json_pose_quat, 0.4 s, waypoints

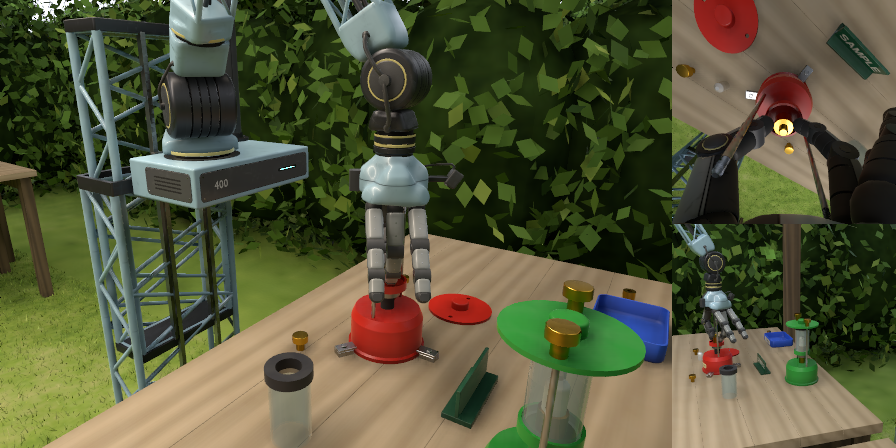R 564 -74 140, 0 1 -100, 55 -83 -1, 25, tips 0 -26 176, 30 125 157, 0 22 179, -30 125 157. Camera 876 -686 426, -53 79 -31, 83 56 0
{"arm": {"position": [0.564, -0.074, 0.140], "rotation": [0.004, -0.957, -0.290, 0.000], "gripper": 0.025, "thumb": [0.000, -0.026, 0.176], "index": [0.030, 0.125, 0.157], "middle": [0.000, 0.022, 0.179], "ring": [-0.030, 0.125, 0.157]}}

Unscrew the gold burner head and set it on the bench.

{"arm": {"position": [0.564, -0.073, 0.139], "rotation": [0.004, -0.834, -0.551, 0.001], "gripper": 0.006, "thumb": [0.000, -0.003, 0.167], "index": [0.030, 0.118, 0.162], "middle": [0.000, -0.014, 0.161], "ring": [-0.030, 0.118, 0.163]}}
